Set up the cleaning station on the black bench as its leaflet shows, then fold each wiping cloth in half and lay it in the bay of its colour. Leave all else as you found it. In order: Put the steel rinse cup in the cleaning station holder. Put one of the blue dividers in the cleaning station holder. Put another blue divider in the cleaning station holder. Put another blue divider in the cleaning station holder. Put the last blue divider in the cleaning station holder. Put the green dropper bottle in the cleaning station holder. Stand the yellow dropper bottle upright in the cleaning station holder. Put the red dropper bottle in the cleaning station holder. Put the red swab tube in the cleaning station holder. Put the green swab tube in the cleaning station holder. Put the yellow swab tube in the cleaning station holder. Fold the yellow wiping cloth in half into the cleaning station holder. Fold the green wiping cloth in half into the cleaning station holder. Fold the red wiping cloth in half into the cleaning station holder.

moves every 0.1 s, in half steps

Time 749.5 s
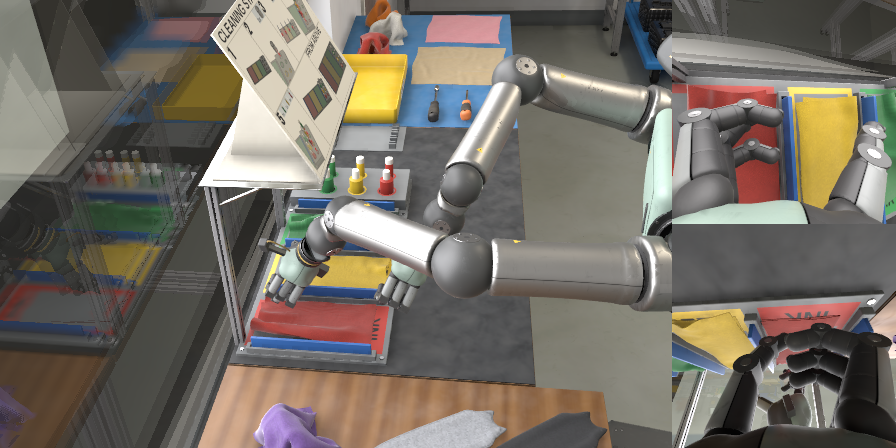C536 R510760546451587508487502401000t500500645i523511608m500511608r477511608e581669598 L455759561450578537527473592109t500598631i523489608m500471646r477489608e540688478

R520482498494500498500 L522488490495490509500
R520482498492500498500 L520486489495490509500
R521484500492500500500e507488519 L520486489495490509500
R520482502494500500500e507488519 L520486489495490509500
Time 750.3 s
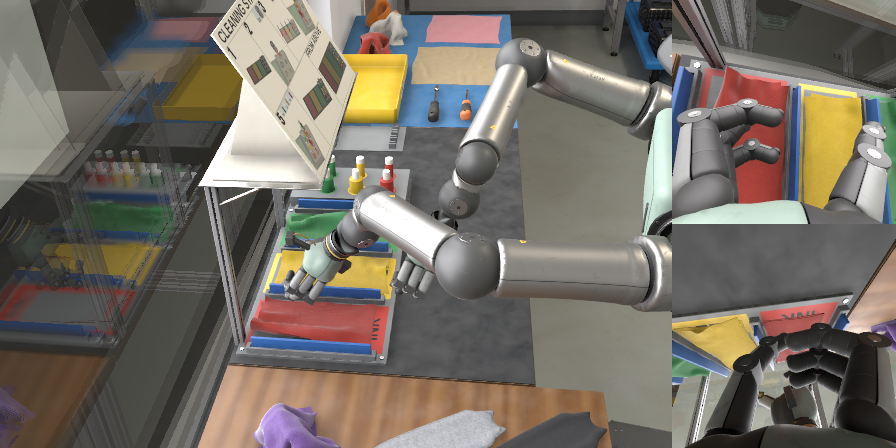C536 R518753545452588499487492401000t500500645i523511608m500511608r477511608e584664607 L463753556435572524515481597110t500598631i523489608m500471646r477489608e541683473

R511490499496500499500 L512492495498494506500
hold
R504498501
hold
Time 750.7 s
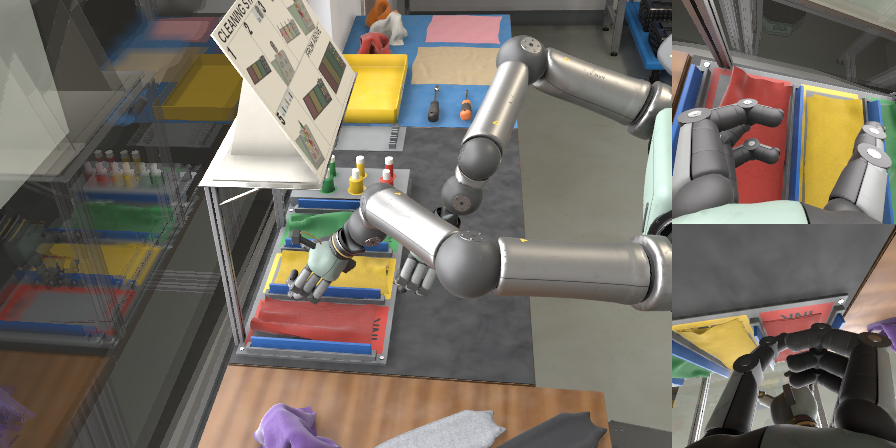C536 R519752545452588497487490401000t500500645i523511608m500511608r477511608e584664608 L464753555433571522513482598110t500598631i523489608m500471646r477489608e541682473

hold
L504496501
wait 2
L502498501
hold
L501498502
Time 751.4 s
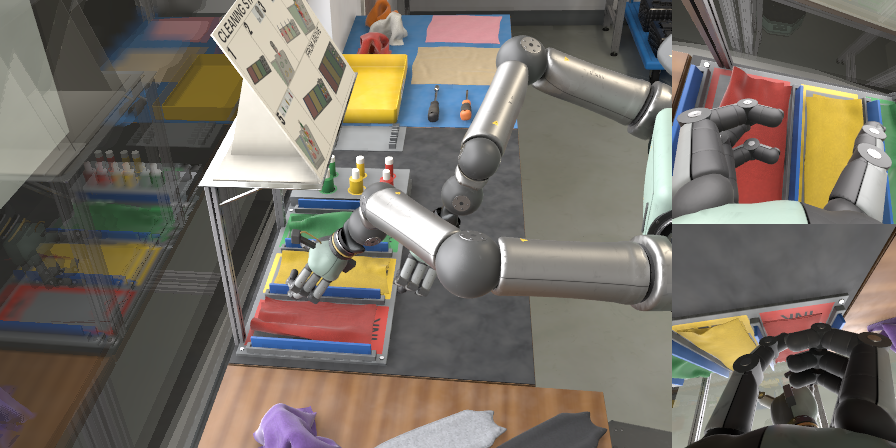C536 R519752545452588497487490401000t500500645i523511608m500511608r477511608e584664608 L464753555433571522513482598110t500598631i523489608m500471646r477489608e541682473

hold
hold
hold
L496500499499500498500
L489502496
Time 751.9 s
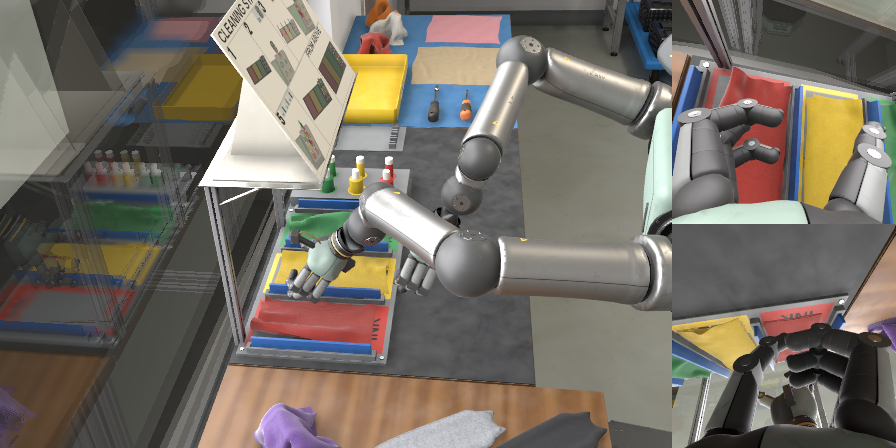C536 R519752545452588497487490401000t500500645i523511608m500511608r477511608e584664608 L463753555433571522513482598110t500598631i523489608m500471646r477489608e541682473

L483504495501502496500
L480506492502502494500
L476504490502500494500
L475504492501500496500
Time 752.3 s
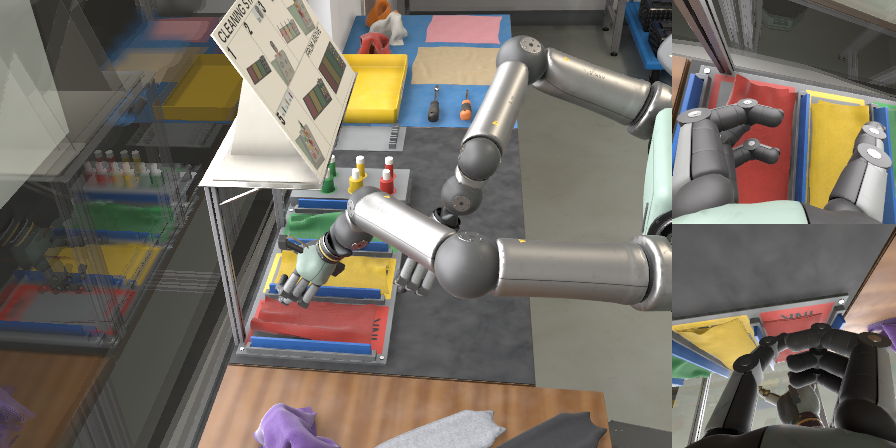C536 R519752545452588497487490401000t500500645i523511608m500511608r477511608e584664608 L458754553436574523513481597110t500598631i523489608m500471646r477489608e540684474

L477504493499502496500
L478506491500502494500
L480508492502500494500
L481508492500500494500
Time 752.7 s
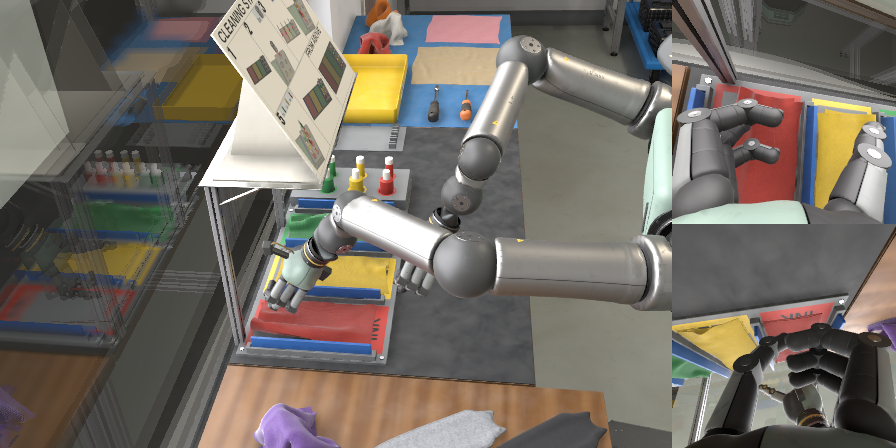C536 R519752545452588497487490401000t500500645i523511608m500511608r477511608e584664608 L452756552440576524513480597110t500598631i523489608m500471646r477489608e540685476

L485510495500502492500
L489512496500502492500
L491514495498502493500
L495516494498502493500
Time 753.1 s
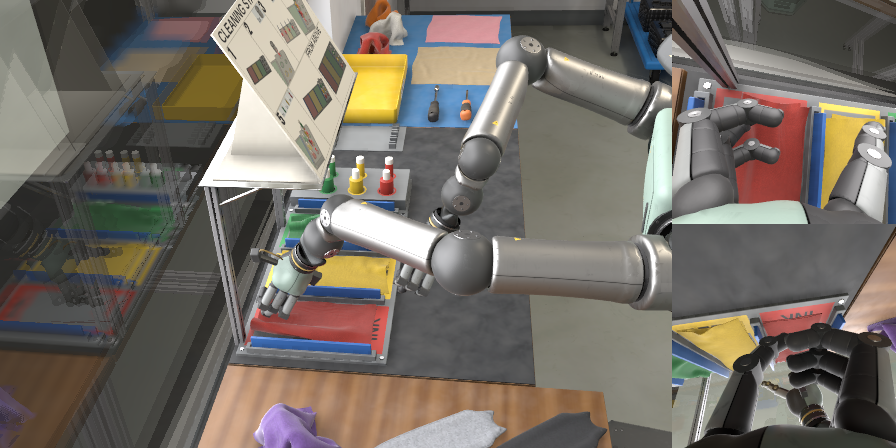C536 R519752545452588497487490401000t500500645i523511608m500511608r477511608e584664608 L449759550445580524513480597110t500598631i523489608m500471646r477489608e540687480

L497518495
L498520493499500496500
L499516496
L502510499
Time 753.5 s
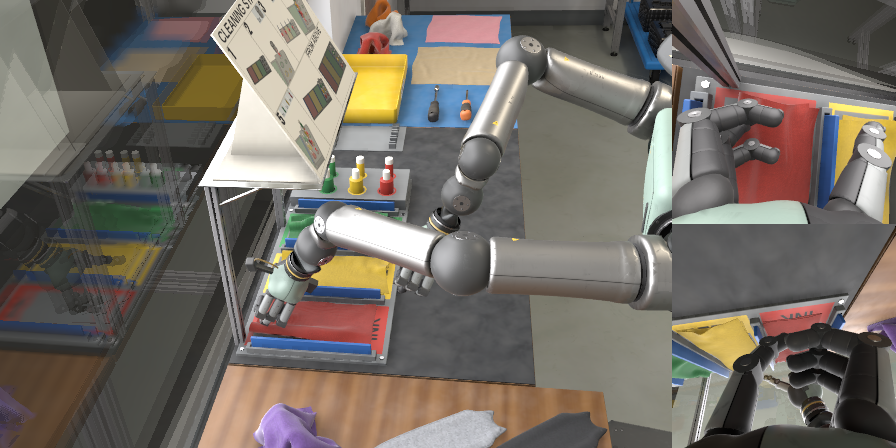C536 R519752545452588497487490401000t500500645i523511608m500511608r477511608e584664608 L448764549448582524513480597110t500598631i523489608m500471646r477489608e540690482

L504504499500500500500
hold
L502498501
hold
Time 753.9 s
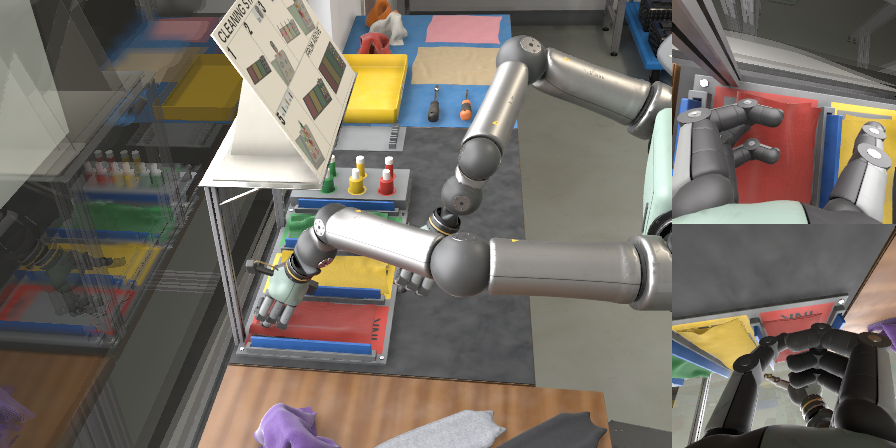C536 R519752545452588497487490401000t500500645i523511608m500511608r477511608e584664608 L448765549448582524513480597110t500598631i523489608m500471646r477489608e540690482

hold
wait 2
L504498501
L504500501
hold
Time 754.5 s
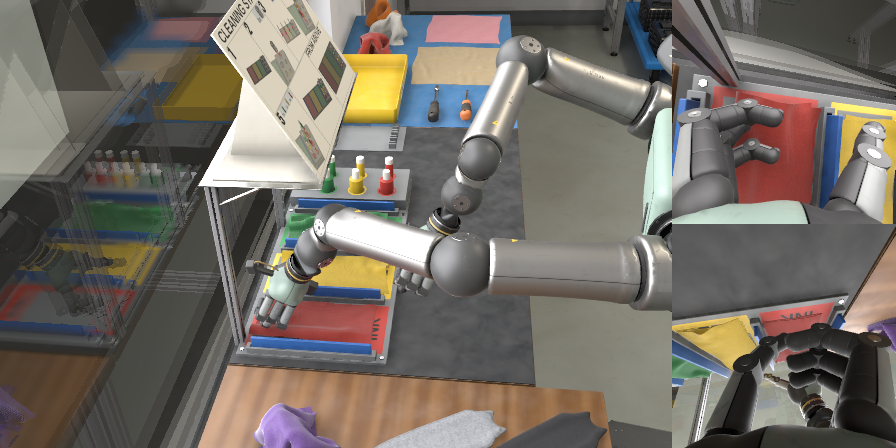C536 R519752545452588497487490401000t500500645i523511608m500511608r477511608e584664608 L448765549448582524513480597110t500598631i523489608m500471646r477489608e540690482

L502500499
L502500499
L502500499
L503500497
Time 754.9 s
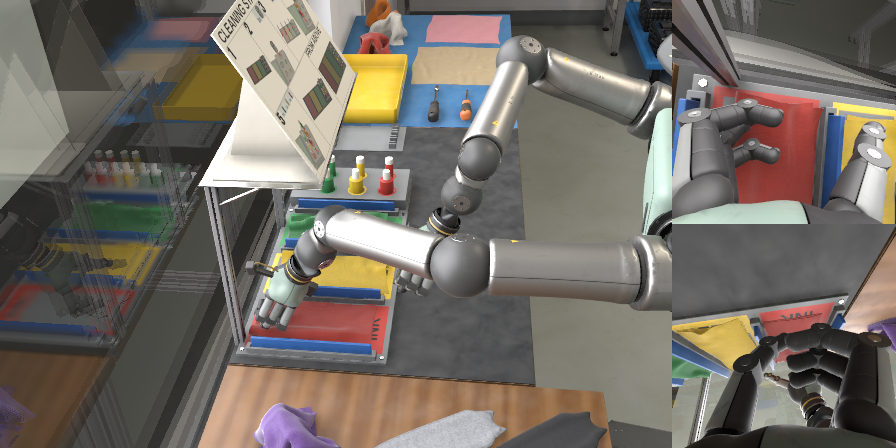C536 R519752545452588497487490401000t500500645i523511608m500511608r477511608e584664608 L448766549448582524513480597110t500598631i523489608m500471646r477489608e540691482

hold
L503500497
L501500496
L502500494
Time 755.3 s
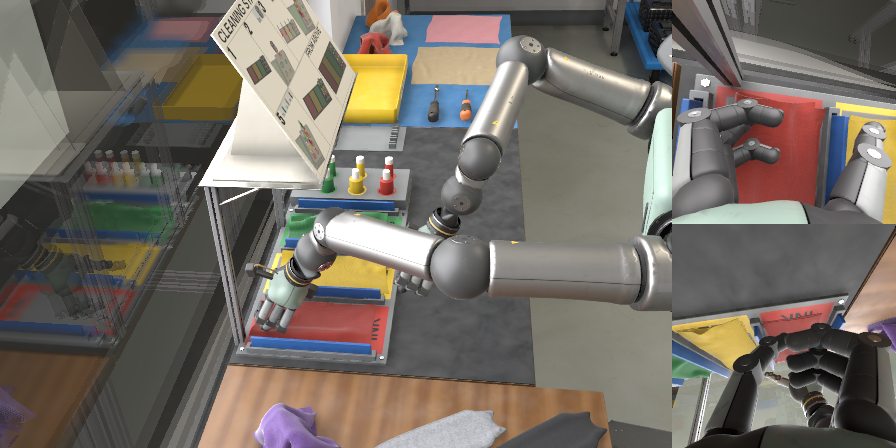C536 R519752545452588497487490401000t500500645i523511608m500511608r477511608e584664608 L448766548448582524513480597109t500598631i523489608m500471646r477489608e540691481

L504498495
L504498495
L501500496
L501500496
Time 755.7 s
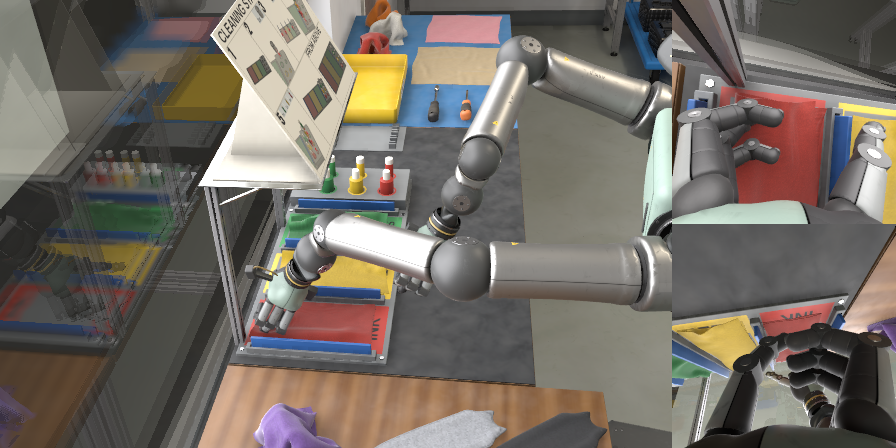C536 R519752545452588497487490401000t500500645i523511608m500511608r477511608e584664608 L448766547448582524513480597109t500598631i523489608m500471646r477489608e540691481

hold
hold
hold
L504490501
L506482502
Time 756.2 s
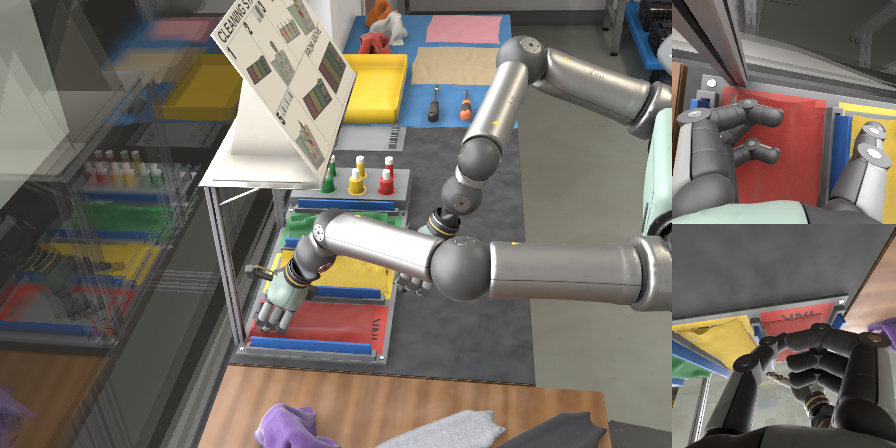C536 R519752545452588497487490401000t500500645i523511608m500511608r477511608e584664608 L448765547448582524513480597109t500598631i523489608m500471646r477489608e540691480

L508472502501500502500
L513470504501500504500
L521470506500498506500
L526474510500498508500
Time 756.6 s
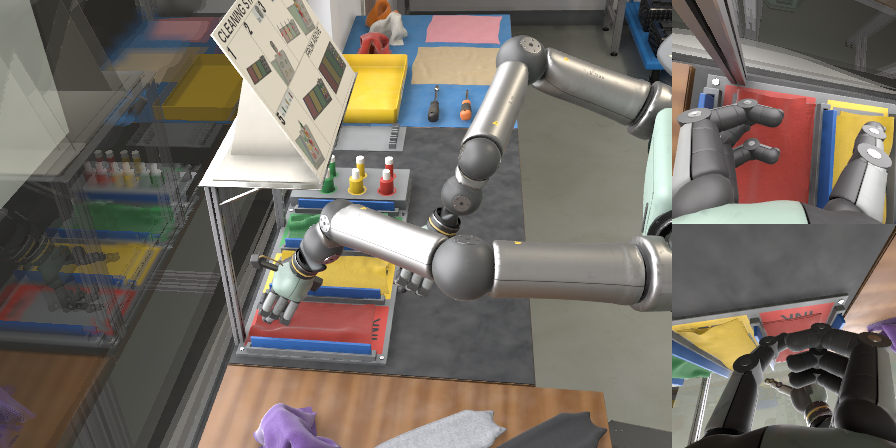C536 R519752545452588497487490401000t500500645i523511608m500511608r477511608e584664608 L451760548445580524513480597109t500598631i523489608m500471646r477489608e540687477

L530478511499498510500
L532480512499498510500
L532480510499498510500
L534480512499498510500
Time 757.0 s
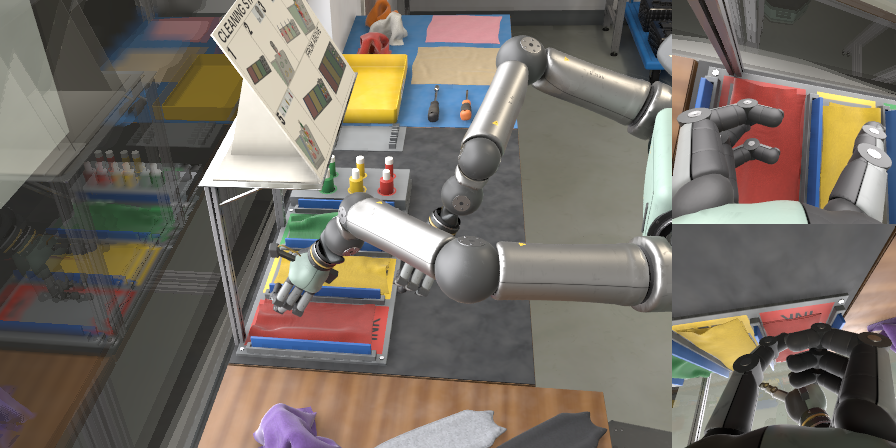C536 R519752545452588497487490401000t500500645i523511608m500511608r477511608e584664608 L457756550439576522513481597109t500598631i523489608m500471646r477489608e540685472

L534480512499498510500
L532480512501498511500
L527486508500500508500
L519490506498500506500
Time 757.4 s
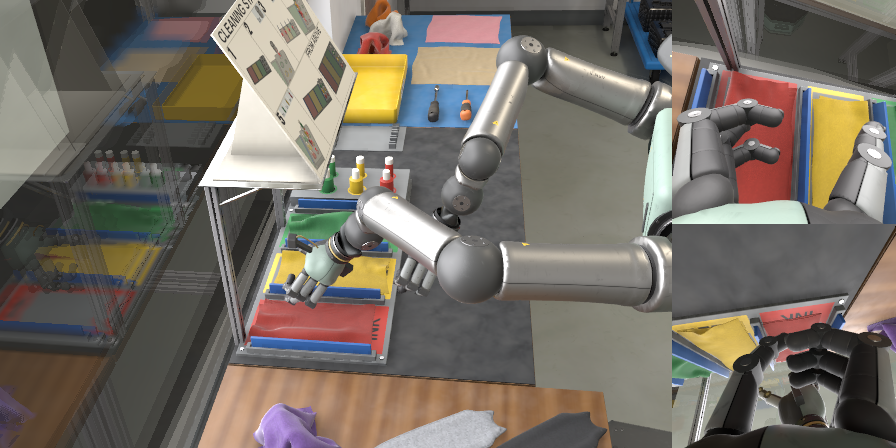C536 R519752545452588497487490401000t500500645i523511608m500511608r477511608e584664608 L463752552433571522513483598109t500598631i523489608m500471646r477489608e541683470

hold
hold
hold
R516486517498500499500 L521488494
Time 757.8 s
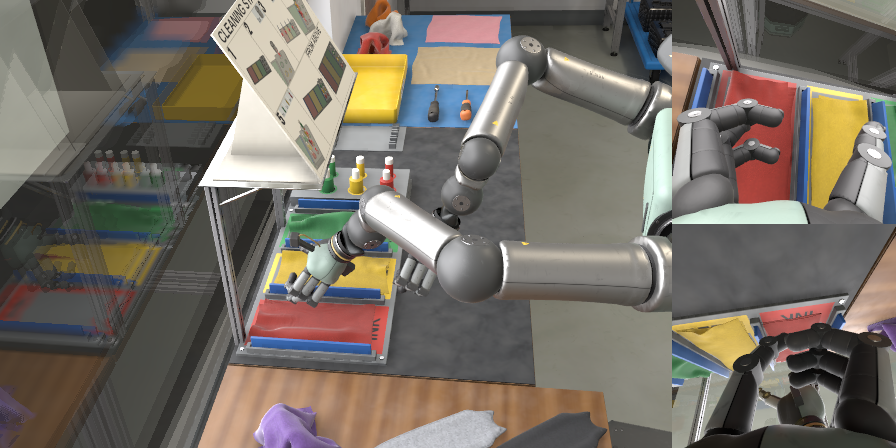C536 R519752545453588497487490401000t500500645i523511608m500511608r477511608e584664608 L464752552433571521513483598109t500598631i523489608m500471646r477489608e541682470

R529472536 L542474486
R540458552496500499500 L561460477
R548450563497500497500e540472573 L575454473
R547450571497500497500e548472575 L580454472
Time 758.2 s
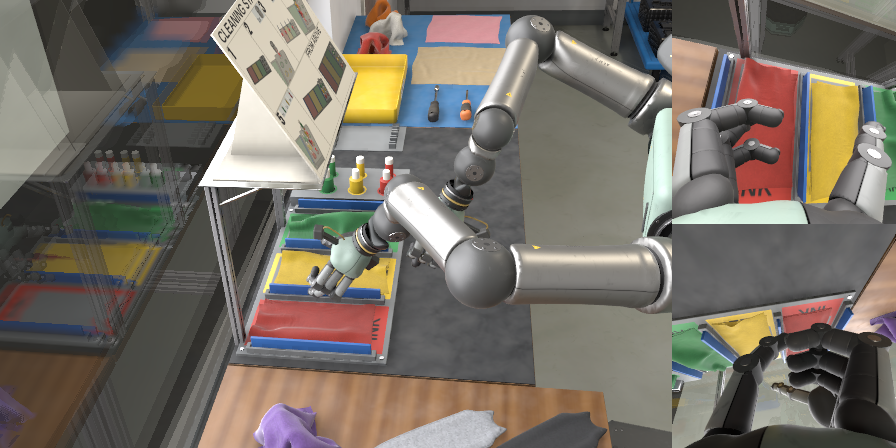C536 R528743557454588495487488402000t500500645i523511608m500511608r477511608e591659621 L477744546433571522513483598109t500598631i523489608m500471646r477489608e543678461

R544452574497500497500e553478579 L582456473
R540456579497498495500e556486578 L583456475
R537462583498498493500e557490572 L584458480498498499500e515464484
R535464584 L586460480498498501500e522440496
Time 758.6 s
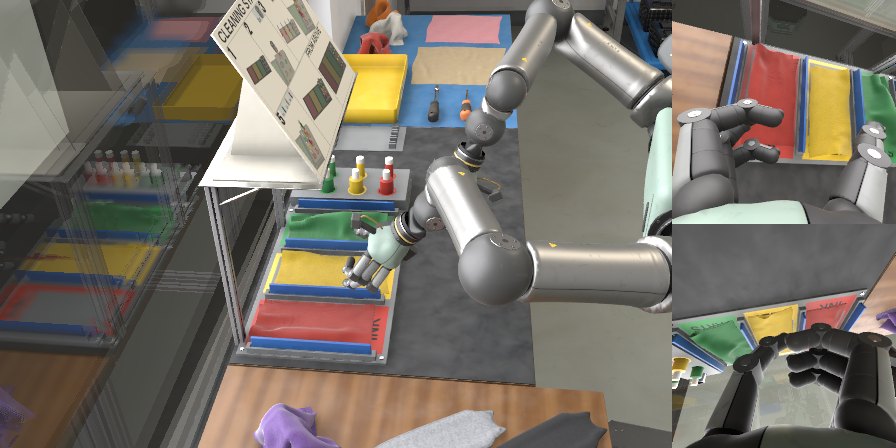C536 R537734574457590493487486402000t500500645i523511608m500511608r477511608e604655639 L495735541432570521513483598109t500598631i523489608m500471646r477489608e546671454

R532464587499500496500 L587462481e532416504
R531464589500500494500 L589462481498500501500e541404509
R530468585500500494500 L583464482496500501500e546408514
R524474566 L565472485e538432512
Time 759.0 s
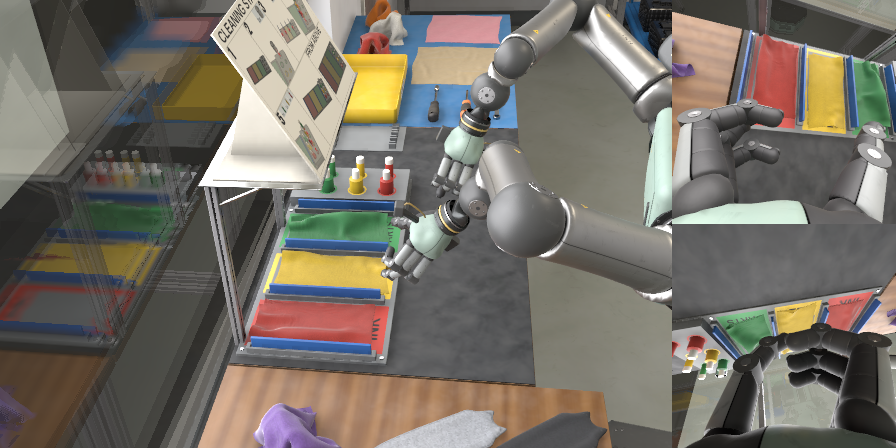C536 R543727593460591492487485402000t500500645i523511608m500511608r477511608e619655652 L514727536431569520513485598109t500598631i523489608m500471646r477489608e555651455

R516484543501500496500 L545480489e529456509
R506492521 L523490493e517476507
hold
R501498498
